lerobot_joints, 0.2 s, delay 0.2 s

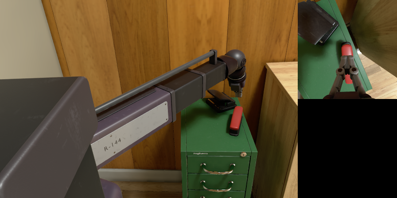R joints 41 120 99 4 -67 -22, 643 -499 749, 33 -21 -92, -36 -93 8, 0. Torso joints 428. Camera -294 -286 1284, 85 15 -50, 11 -99 -9
{"j1.pos": 41.0, "j2.pos": 120.3, "j3.pos": 98.7, "j4.pos": 3.9, "j5.pos": -67.2, "j6.pos": -21.8, "grip.pos": 0, "t1.pos": 428.4}

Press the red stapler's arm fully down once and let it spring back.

{"j1.pos": 41.0, "j2.pos": 119.2, "j3.pos": 97.6, "j4.pos": 4.0, "j5.pos": -66.4, "j6.pos": -21.9, "grip.pos": 0, "t1.pos": 409.8}
